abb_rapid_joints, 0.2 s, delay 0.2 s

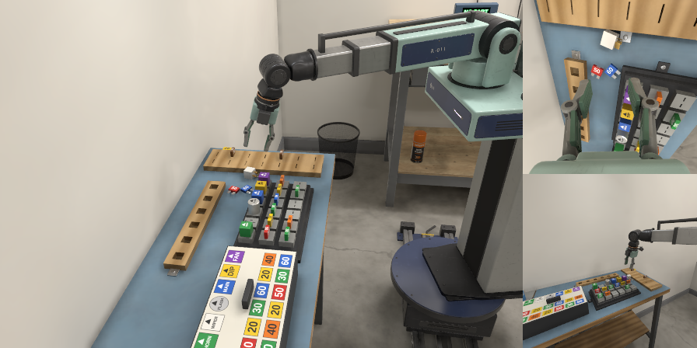R joints -13 89 84 84 -8 -75 -69, 722 127 963, 27 -7 -96, -96 11 -27, 48. Torso joints 701. Base. Camera 709 1254 1588, 0 -84 -54, -100 3 -6
MoveAbsJ [-13.1,89.2,83.8,83.7,-7.5,-75.1,-68.8], vmax, fine, tool0;
g_MoveTo 48.3;
Set_torso [700.8];
Set_base [0.0,0.0,0.0];

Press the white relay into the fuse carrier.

MoveAbsJ [-7.7,83.6,125.5,125.3,-0.3,-83.7,-54.3], vmax, fine, tool0;
